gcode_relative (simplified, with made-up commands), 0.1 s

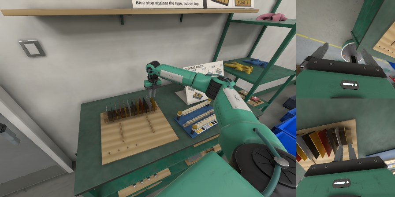R 673 -418 132, 0 1 -100, -21 -98 -1, 18. L 553 288 263, 0 0 -100, 0 -100 0, 110. Base. Head -32 38. Camera 129 -46 624, 67 -41 -62, -53 -85 0

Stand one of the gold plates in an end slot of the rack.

T1 G91 G1 X-0.2 Y-0.3 Z-5.6
